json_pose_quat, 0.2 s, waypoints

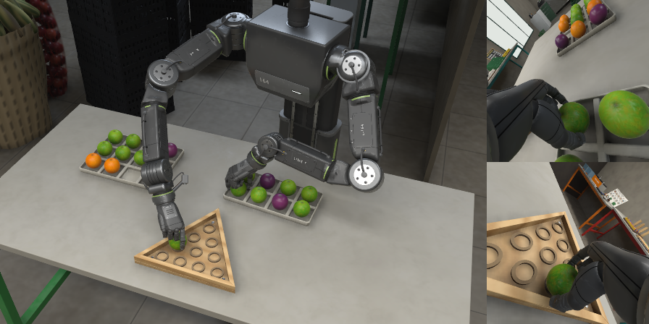R 619 -32 48, 0 0 -100, 51 86 0, 35, tips 13 7 105, 13 73 105, 5 38 52, -8 35 47, -18 35 42. L 330 -20 37, 0 0 -100, -63 77 0, 31, tips 13 -9 104, 13 -69 105, 5 -36 60, -9 -34 54, -18 -32 49. Base. Camera 1379 689 1191, -64 -42 -64, -56 83 1
{"right": {"position": [0.619, -0.032, 0.048], "rotation": [0.001, -0.265, -0.964, -0.002], "gripper": 0.035, "thumb": [0.013, 0.007, 0.105], "index": [0.013, 0.073, 0.105], "middle": [0.005, 0.038, 0.052], "ring": [-0.008, 0.035, 0.047], "little": [-0.018, 0.035, 0.042]}, "left": {"position": [0.330, -0.020, 0.037], "rotation": [0.002, 0.337, -0.942, 0.002], "gripper": 0.031, "thumb": [0.013, -0.009, 0.104], "index": [0.013, -0.069, 0.105], "middle": [0.005, -0.036, 0.060], "ring": [-0.009, -0.034, 0.054], "little": [-0.018, -0.032, 0.049]}, "base": [0.000, 0.000, 0.000]}

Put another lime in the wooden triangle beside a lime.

{"right": {"position": [0.617, -0.034, 0.066], "gripper": 0.048, "thumb": [0.013, -0.002, 0.105], "index": [0.013, 0.081, 0.105], "middle": [0.005, 0.037, 0.057], "ring": [-0.008, 0.034, 0.051], "little": [-0.018, 0.034, 0.045]}, "left": {"position": [0.330, -0.020, 0.036], "rotation": [0.001, 0.338, -0.941, 0.001], "gripper": 0.016, "thumb": [0.014, -0.021, 0.103], "index": [0.014, -0.057, 0.104], "middle": [0.005, -0.036, 0.057], "ring": [-0.009, -0.034, 0.053], "little": [-0.017, -0.033, 0.047]}}
